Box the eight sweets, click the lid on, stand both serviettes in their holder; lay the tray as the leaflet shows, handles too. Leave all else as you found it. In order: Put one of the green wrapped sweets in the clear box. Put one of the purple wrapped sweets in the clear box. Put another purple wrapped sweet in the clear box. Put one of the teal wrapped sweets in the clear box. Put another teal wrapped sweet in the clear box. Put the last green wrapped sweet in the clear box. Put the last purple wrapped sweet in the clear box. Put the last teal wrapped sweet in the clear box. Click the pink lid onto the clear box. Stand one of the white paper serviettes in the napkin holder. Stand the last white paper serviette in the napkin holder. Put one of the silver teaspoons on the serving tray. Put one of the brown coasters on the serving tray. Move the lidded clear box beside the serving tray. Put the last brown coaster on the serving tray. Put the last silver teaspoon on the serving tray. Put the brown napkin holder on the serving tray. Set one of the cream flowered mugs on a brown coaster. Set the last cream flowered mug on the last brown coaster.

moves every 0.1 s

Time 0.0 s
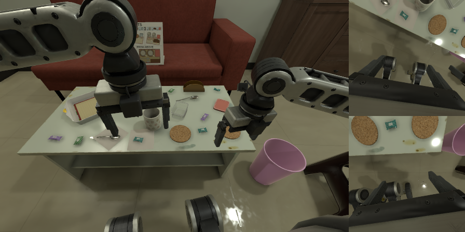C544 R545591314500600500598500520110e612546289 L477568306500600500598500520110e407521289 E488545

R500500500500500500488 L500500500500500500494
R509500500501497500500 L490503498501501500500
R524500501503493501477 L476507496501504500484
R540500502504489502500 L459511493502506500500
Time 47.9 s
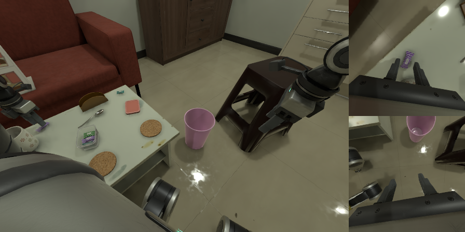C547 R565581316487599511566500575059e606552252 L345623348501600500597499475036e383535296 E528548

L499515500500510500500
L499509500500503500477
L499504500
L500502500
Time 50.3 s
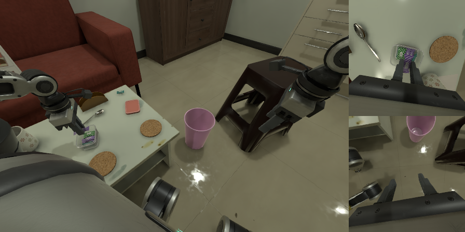C547 R565581316487599511566500575059e606551252 L408610329500600500536500407017e376523272 E528548

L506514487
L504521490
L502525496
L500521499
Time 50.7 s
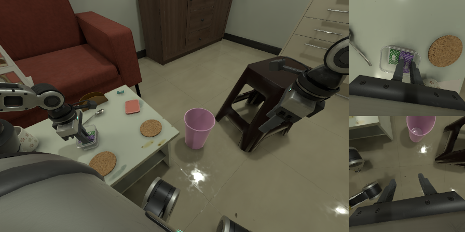C547 R565581316487599511566500575059e606551252 L410619325500600500536500407017e377523275 E528548

L500512500500500500510
L500505500500500500507
L500499500
L500485500
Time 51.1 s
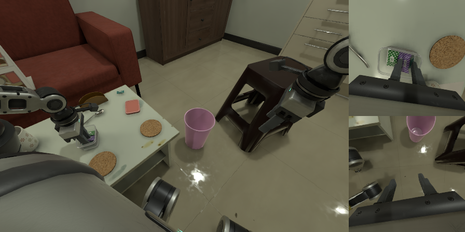C547 R565581316487599511566500575059e606551252 L410620325500600500536500407024e377524277 E528548

L501472504500498499504e497498484
L504467523502488496500
L508471543504477492505
L511483556506470491500
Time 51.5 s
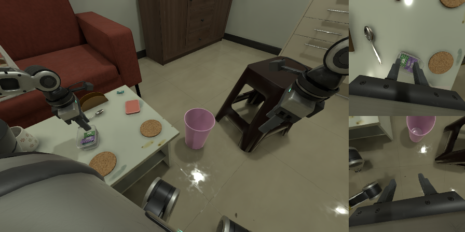C547 R565581316487599511566500575059e606552252 L412608338508600505558500418033e377525275 E528548

L512495564508466491505
L511502567510465491500
L510504567511465492506
L509504567512465494500
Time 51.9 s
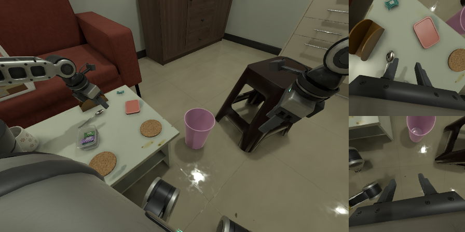C547 R565581316487599511566500575059e606552252 L417608368512596525591499459044e381530290 E528548

L508504567512465496505
L506504567513465498500
L506504564513466500503
L505504553511472501500
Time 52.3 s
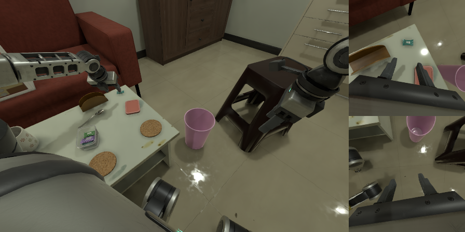C547 R565581316487599511566500575059e606552252 L420610396496590544600499509052e391537308 E528548

L503503539509479501500e524508527
L500501521505488501500
hold
L499501500501500501500
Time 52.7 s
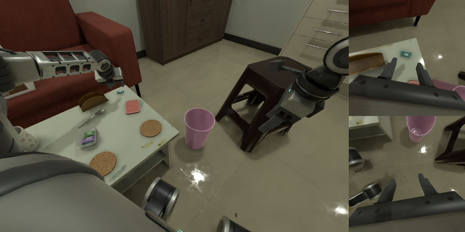C547 R565581316487599511566500575059e606552252 L420610404489587549597499524052e398539315 E528548

hold
hold
hold
hold
L497515508
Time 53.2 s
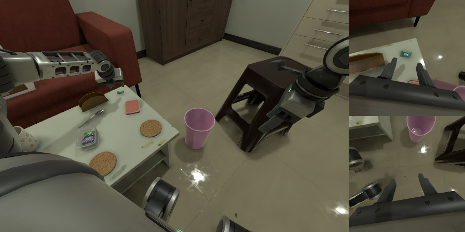C547 R565581316487599511566500575059e606552252 L420611404488586549597499524052e397539315 E528548

L494530515499501500500
L495535517
L496529516
L497519511
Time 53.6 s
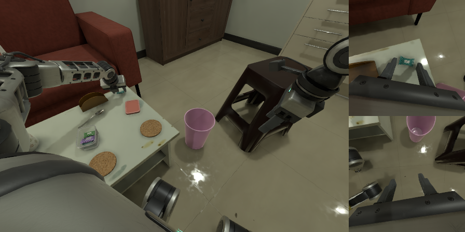C547 R565581316487599511566500575059e606552252 L418625411489587548597500523052e406545321 E528548

L498510506501500500485
L499504502
hold
hold
L500499499
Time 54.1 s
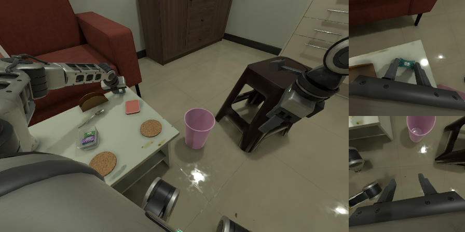C547 R565581316487599511566500575059e606552252 L417626412489586549597499523041e408547322 E528548

L500487496499502500494
L499473489498506500500
L497470469496516500500
L496475450494525500500
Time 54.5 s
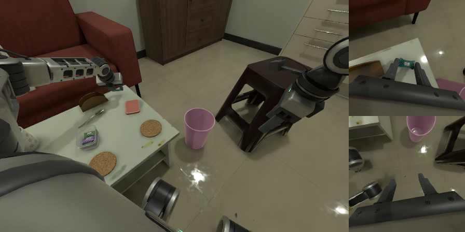C547 R565581316487599511566500575059e606552252 L417617405494588547599500511041e399541316 E528548

L494483438492531500500
L494490433491533501500
L494493432491534502500
L493494432492534503500e477484456
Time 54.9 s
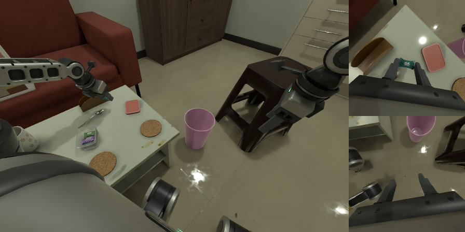C547 R565581316487599511566500575059e606552252 L414612377513593534593501464041e383532296 E528548

L492495432492534504500e482487456
L491495432493534504500
L490496432493534505500
L490497433494533506500
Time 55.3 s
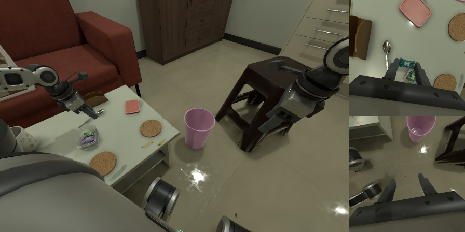C547 R565581316487599511566500575059e606552252 L410609348519597516563501423041e377525277 E528548

L492500445495527506500
L494503460497520505500e499492478
L496503478498512502500
hold
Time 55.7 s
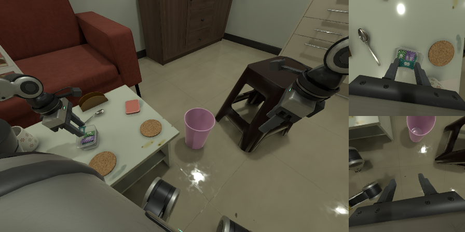C547 R565581316487599511566500575059e606551252 L408609330516598506536500407041e376521266 E528548

hold
L500500500
L500502499
L500514499500500501500
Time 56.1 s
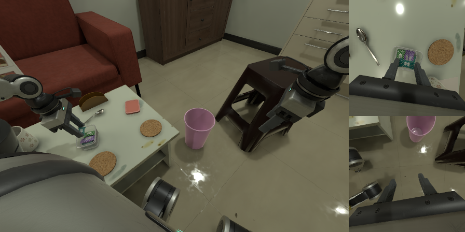C547 R565581316487599511566500575059e606551252 L408610329516598506536500407041e376521267 E528548

L500525499
L499523500
L499516500501500500510
L500508500501500500506
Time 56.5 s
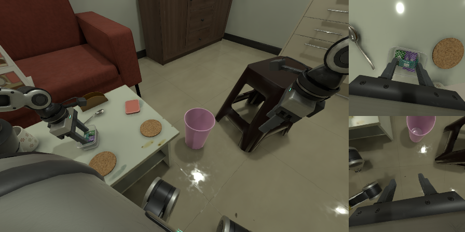C547 R565581316487599511566500575059e606551252 L407619329516599506536500407050e376522271 E528548

L500500500500500500497
L498485500500499500500
L499471504500495501509
L510469521499482502500e501502506
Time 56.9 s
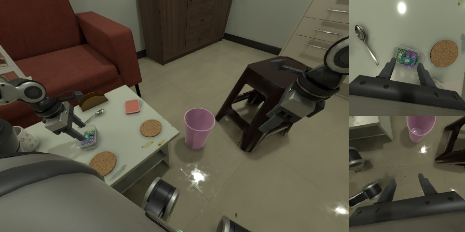C547 R565581316487599511566500575059e606551252 L407611331514599507542501409057e376521269 E528548

L523476540497469503510e502512529
L531487550496461504500
L535497553496458504511
L537503553496457503500
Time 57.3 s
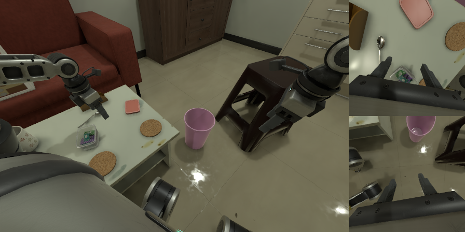C547 R565580316487599511566500575059e606551252 L422606353504600507585500448078e380528288 E528548

L537505553496457502510
L537505553496458501500
L536504551496459500505e543518553
L531503542496465500500
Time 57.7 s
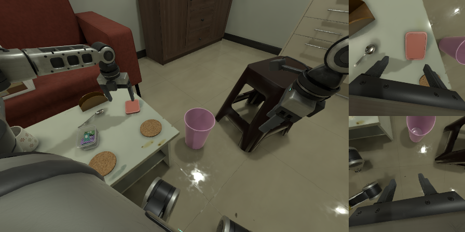C547 R565580316487599511566500575059e606551252 L436608373500600502600500501093e396538313 E528548

L523502532498474500500
L512502517499486500500
hold
hold
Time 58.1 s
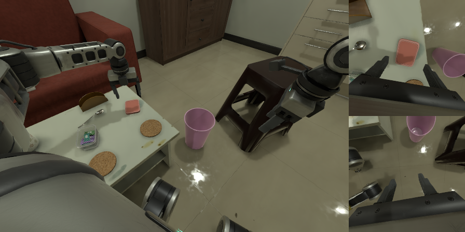C547 R565581316487599511566500575059e606551252 L442609382500600499597501526093e405541321 E528548

hold
hold
hold
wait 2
L499518501
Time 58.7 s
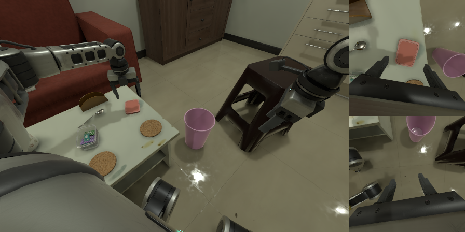C547 R565581316487599511566500575059e606551252 L442609382500600499597500526093e405541321 E528548

L499535501501500499500
L500540501
L500534501
L500524500
